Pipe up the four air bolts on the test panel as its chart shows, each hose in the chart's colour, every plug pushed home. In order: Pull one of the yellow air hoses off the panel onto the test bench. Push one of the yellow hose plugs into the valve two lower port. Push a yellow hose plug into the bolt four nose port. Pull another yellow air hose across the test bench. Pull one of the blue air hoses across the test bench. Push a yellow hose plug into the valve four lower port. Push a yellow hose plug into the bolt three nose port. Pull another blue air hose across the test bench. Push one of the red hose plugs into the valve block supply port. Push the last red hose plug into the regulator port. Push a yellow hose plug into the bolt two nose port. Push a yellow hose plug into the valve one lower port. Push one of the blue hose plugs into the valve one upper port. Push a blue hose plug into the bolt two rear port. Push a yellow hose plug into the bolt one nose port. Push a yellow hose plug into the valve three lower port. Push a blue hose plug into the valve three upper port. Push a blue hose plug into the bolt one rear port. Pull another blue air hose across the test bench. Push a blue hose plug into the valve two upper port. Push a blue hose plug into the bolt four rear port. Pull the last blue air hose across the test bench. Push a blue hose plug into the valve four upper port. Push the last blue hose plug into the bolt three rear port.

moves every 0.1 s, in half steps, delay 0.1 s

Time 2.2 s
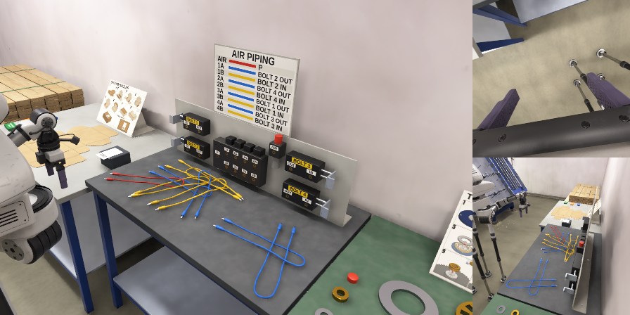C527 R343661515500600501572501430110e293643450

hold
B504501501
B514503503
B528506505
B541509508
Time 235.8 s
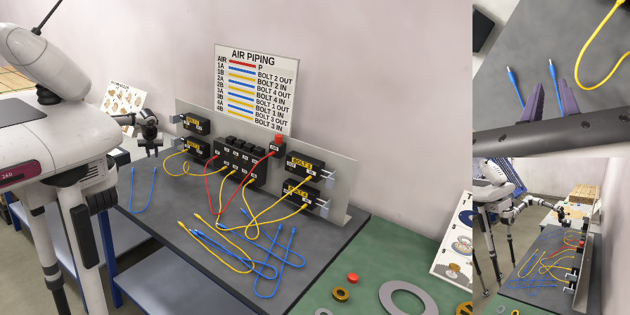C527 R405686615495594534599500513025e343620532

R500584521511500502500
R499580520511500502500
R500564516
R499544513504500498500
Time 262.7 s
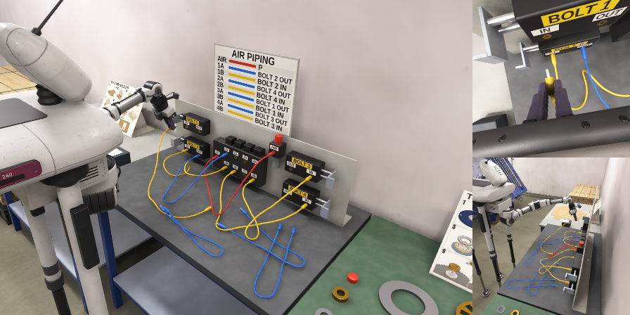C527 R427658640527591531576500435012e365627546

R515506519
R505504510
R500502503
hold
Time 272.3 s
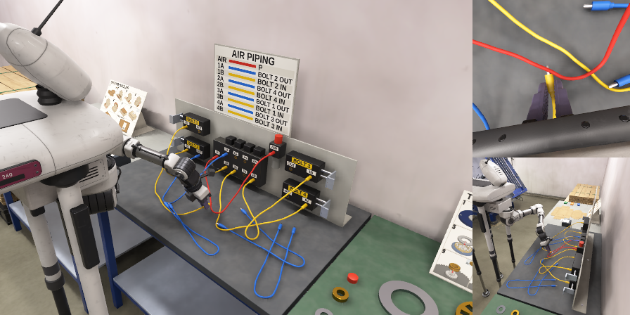C527 R473701541531591529569500428012e369635549

R509410511
R519404524500496500500
R528402538500496500500
R537404548500496500500e530454499
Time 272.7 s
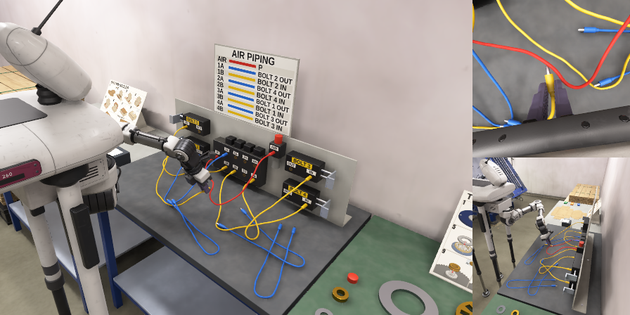C527 R475681543530591530571500430012e369624548

R545410561500496500500e540454500
R553416570
R555432577500496500500
R554456579
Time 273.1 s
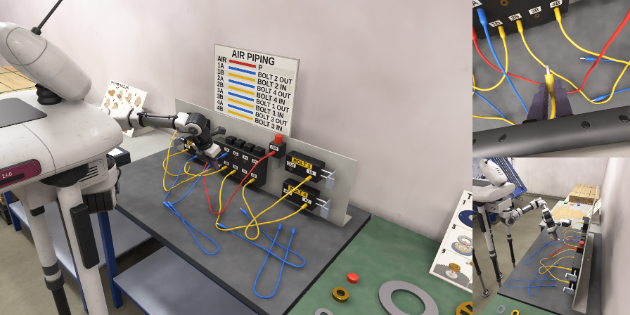C527 R484661555529591530573500431012e377616548

R549500569503496500500e547502510
R542546558503496500500e540520511
R539584553e535540515
R536606550e532552515
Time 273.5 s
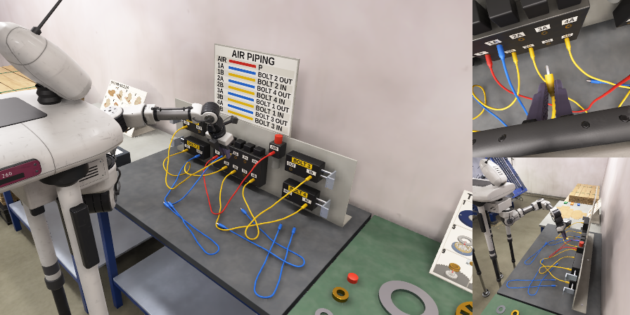C527 R495660570528591531575500433012e389617550

R534606546501498498500
R532596539
R523580525
R512564516e513528503
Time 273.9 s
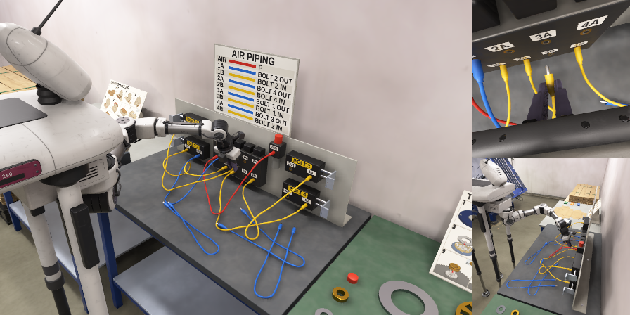C527 R503681580528591531575500434012e396628553

R506544508e509520502
R503526503500500500500e504512501
R500514500
hold
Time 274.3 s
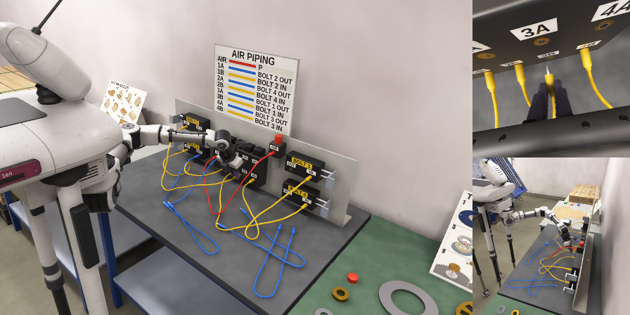C527 R505691582528591532575500434012e398633554

hold
hold
R506504500503500497500
R513506498508500494500
R516506500508500494500
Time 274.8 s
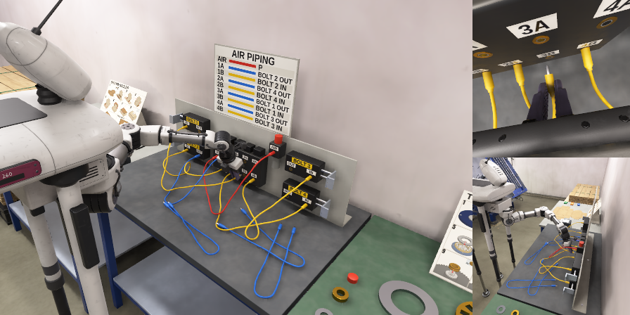C527 R505692582529590532575500434012e398634554

R515502508504500495500
R515502513
R514500515
R511500509
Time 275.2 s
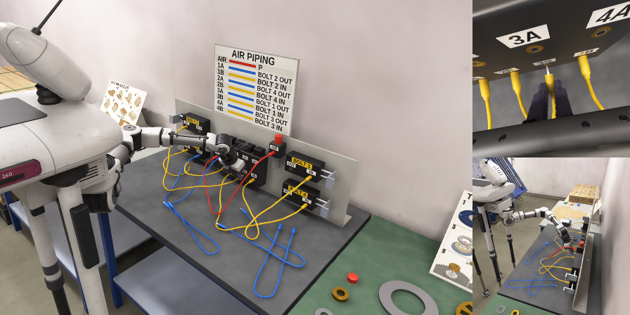C527 R508692584531588536575500434012e400635554

R508498509
hold
R505498504
hold
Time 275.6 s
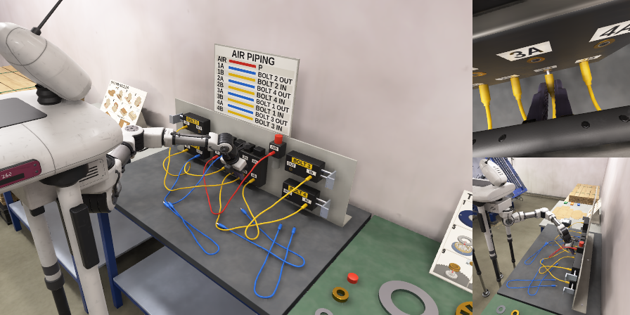C527 R509693585531588535575500434012e401635554

hold
hold
R506498505
R508498509
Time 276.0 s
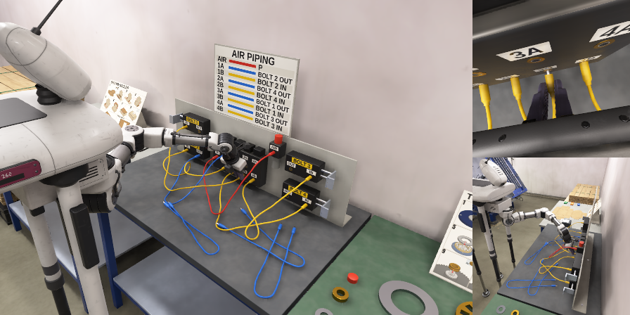C527 R509693585531588535576500434012e402635554

R512498513
R515500516
R517500517
R515500516
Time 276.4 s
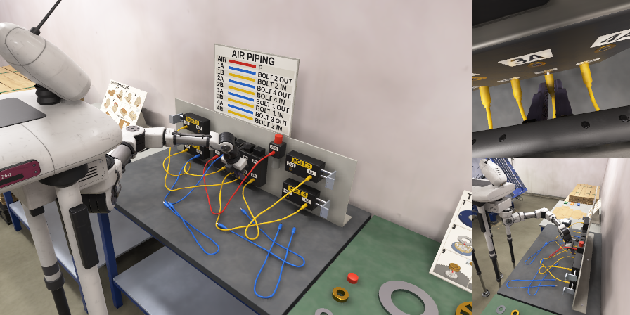C527 R510692586530589535575500434012e403636554

hold
hold
R509500511
R505500507
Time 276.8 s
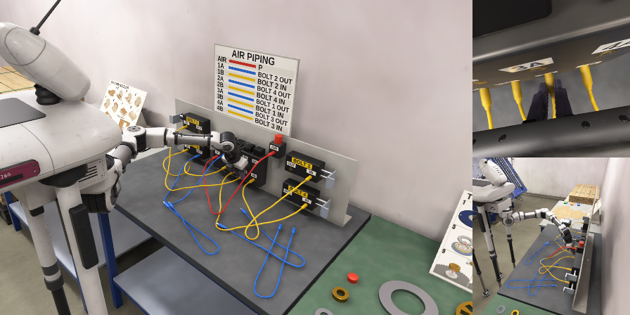C527 R511692586529589534576500434012e404636554

R503500503e494494500
R498500499
hold
hold
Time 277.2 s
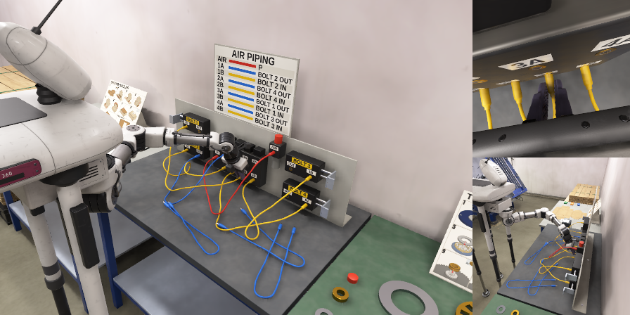C527 R511693586531588535575500434012e403635554

hold
hold
R498498499503500500511
hold
R498498499500500500500
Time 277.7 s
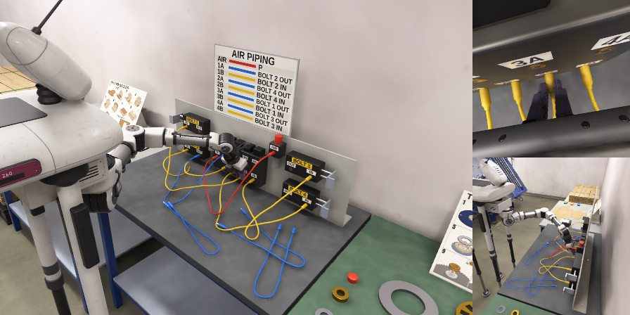C527 R511693586531588536575500434012e402635554

hold
hold
hold
R498496499
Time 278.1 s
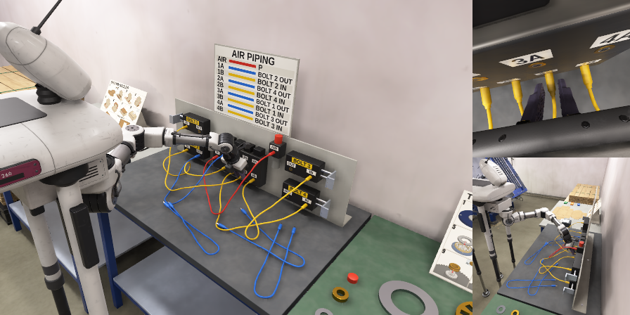C527 R510692586531588536575500434023e402635554

R495488493
R489472488
R483456483500498500500
R473440474500494500500e474462496
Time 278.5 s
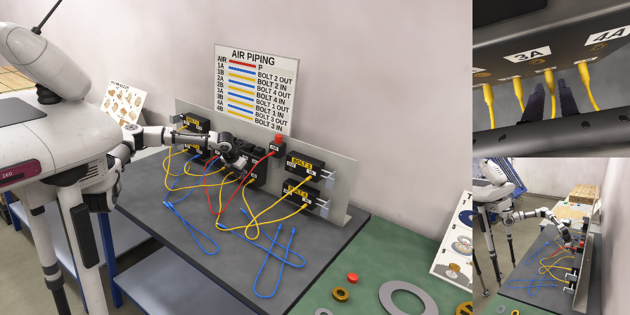C527 R509690584531588536575500434023e401634554

R461428466500490500500e468452494
R451418462500484500500e464444490
R445412460499478502500e464442487
R442410463499472502500e469442484
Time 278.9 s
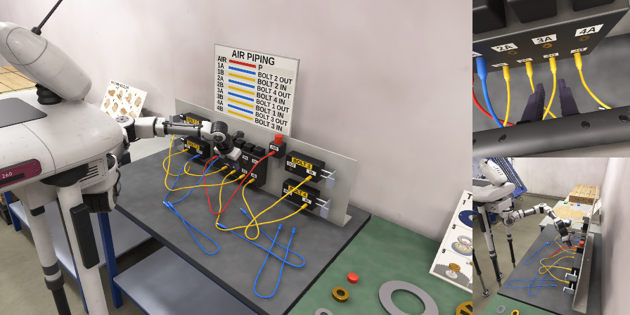C527 R501674578529588539580500440023e394624552

R443414471499466502500e476442482
R442440476496458502500e480450483
R438480477496452502500e482466487
R429518475497446503500e478482492
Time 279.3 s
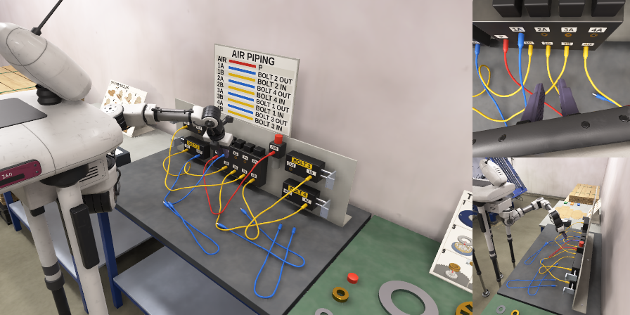C527 R489657571518588543592500462023e388612549

R418546466499444502500e474494493
R412560458497444500500e467502495
R409564452497446500500e467506495
R409564450497446500500e469512496
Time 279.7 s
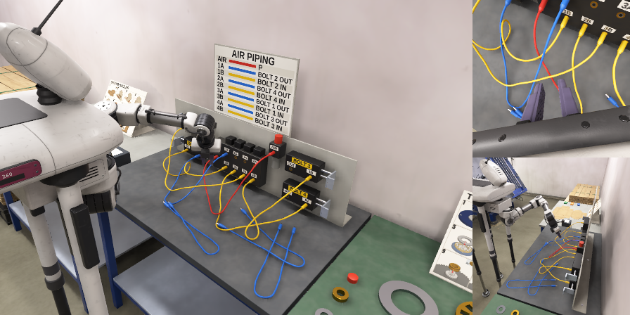C527 R472665563500589546600499501023e382610547

R409564450496444502500e467516498
R409558450496444502500e466516497
R406552450497444500500e458516493
R415548458498450499500e454518492
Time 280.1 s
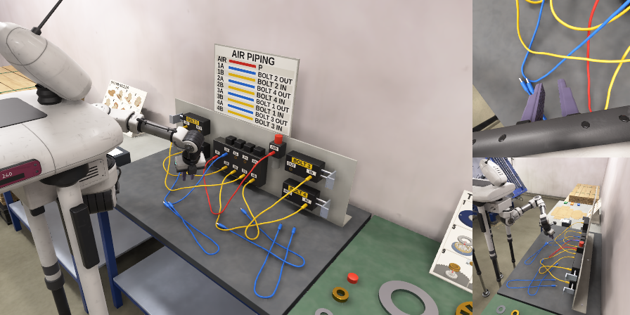C527 R449680551480590539589500546023e372614546

R429544472497460500500e460518491
R450540488497474500500
R473532498
R489520504
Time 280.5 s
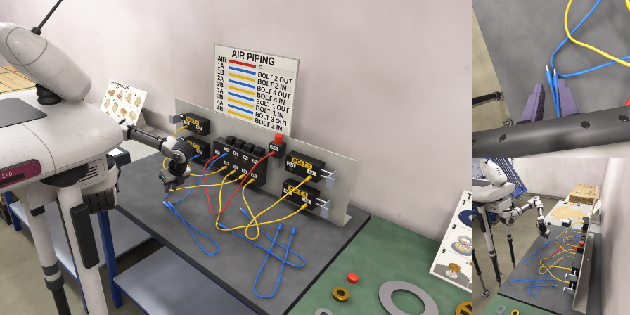C527 R435690546472591532574500567023e365618544

R497508503
hold
hold
R500510494492500509500
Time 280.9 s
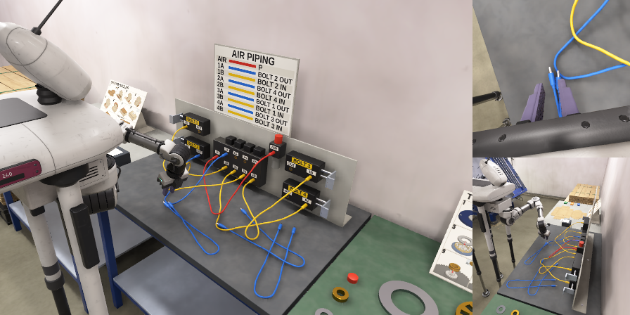C527 R435691547472591531574500567023e364619544

R499522486482500521500
R501538477470502535500e575500526
R501548472462504544500e594502529
R503544479470502535500e574528525
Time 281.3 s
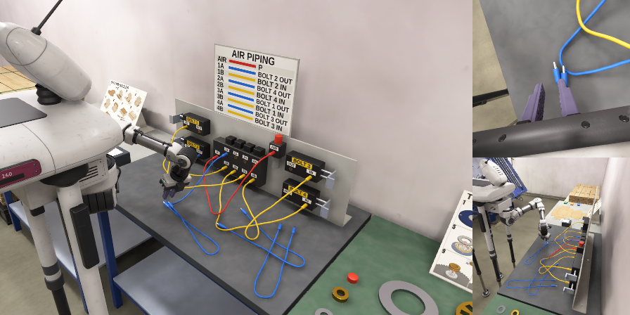C527 R435696544459589520573520565023e373620548

R504536490483500520500e541540517
R504526498492500509500
R507516504499500502500
R509512508505500494500
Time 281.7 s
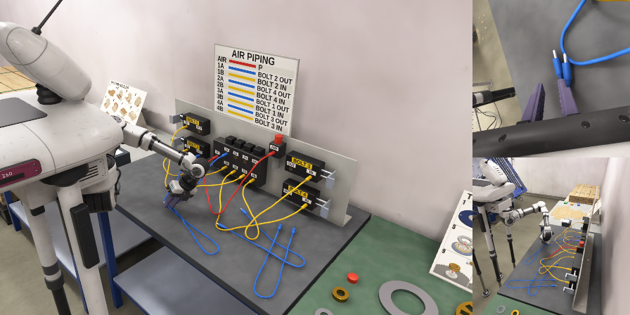C527 R435704541443582507568543560023e385626552

R509512511509500487500
R507518514520500475500
R502520515530500465500
R491518519528500468500
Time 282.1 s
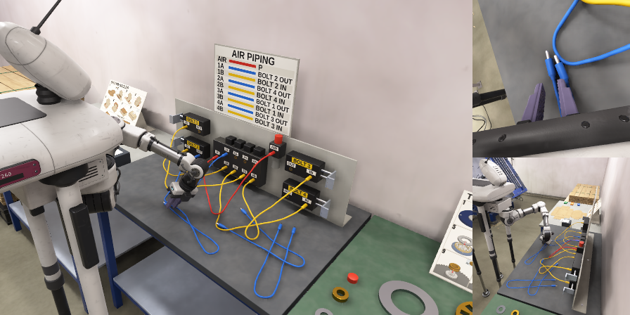C527 R437706543451586514572531563021e382626551

R483514522518500476500e444492483
R476512521513500482500
R474512520511498488500
R477512517507498492500
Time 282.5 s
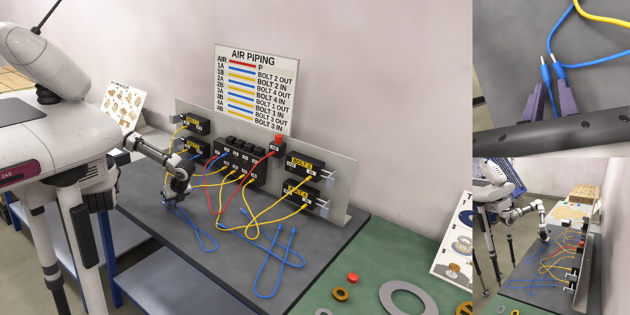C527 R435707546469591529576506565023e370624548

R485512514504498495477
R489512509
hold
hold
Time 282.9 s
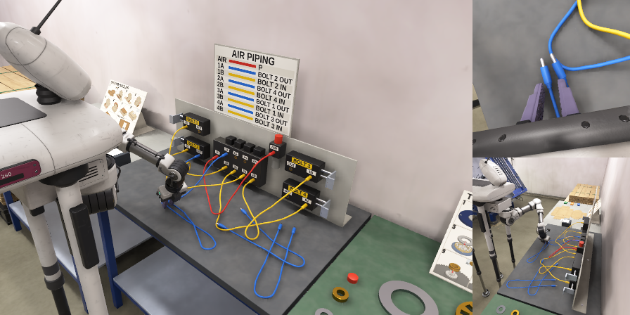C527 R433708548473591533576499565023e365623546

hold
hold
hold
hold
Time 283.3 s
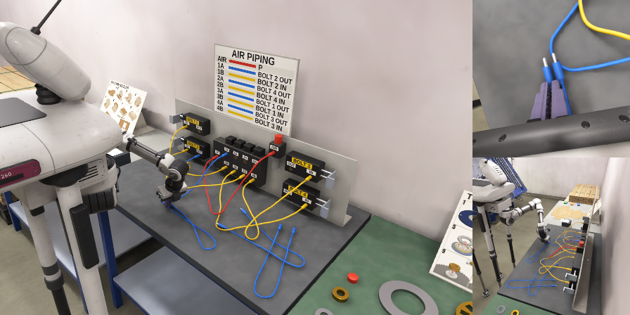C527 R433707548472590532575500566005e366623546

R496508505
R496502502
R498498490
R500494476500498500500
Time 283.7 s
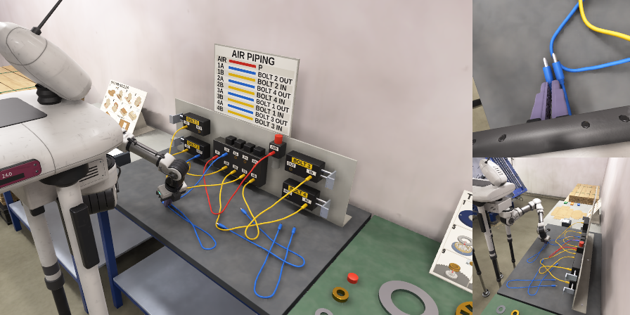C527 R432707548472591532575500566005e365623546

R503496460500496500500
R505500451500496500500e519502509
R504504453500496500500e525504508
R503508460e522508508
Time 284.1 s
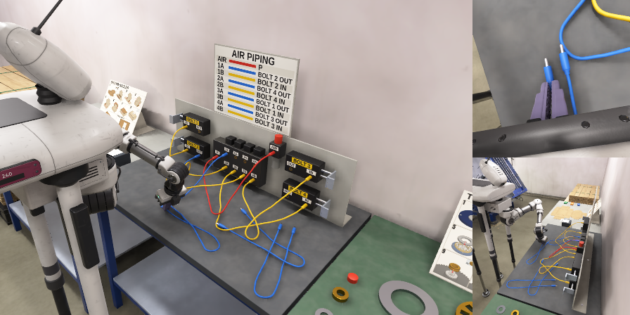C527 R433707540471591531574500568005e368624547

R504510474
R502510486498498499519
hold
hold
